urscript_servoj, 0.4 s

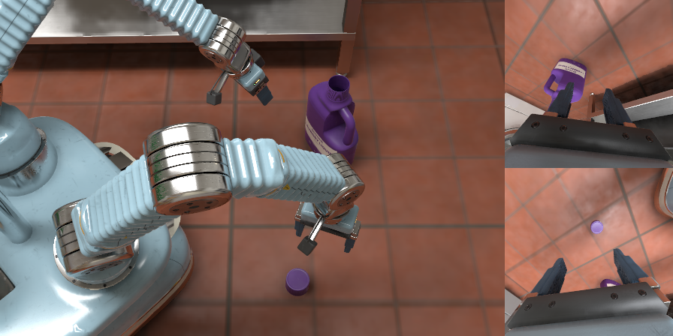R joints 24 16 -8 115 -23 41 -40, 396 -441 303, 0 0 -100, -42 91 0, 88. L joints -27 50 14 93 -56 45 72, 546 -99 323, 34 -4 -94, 6 100 -2, 55. Torso joints 26. Camera 5 -682 1341, 33 38 -86, 72 -70 -3
servoj([0.4275, 0.2762, -0.1338, 2.0097, -0.4020, 0.7118, -0.6984]) # right
rq_move(16) # right
servoj([-0.4653, 0.8810, 0.2359, 1.6251, -0.9759, 0.7799, 1.2479]) # left
rq_move(106) # left
set_torso([0.026])

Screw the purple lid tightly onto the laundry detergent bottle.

servoj([0.4731, 0.4385, -0.1440, 2.1185, -0.5478, 0.4422, -0.8630]) # right
servoj([-0.7109, 1.0729, 0.0106, 1.5627, -1.3674, 0.5747, 1.7169]) # left
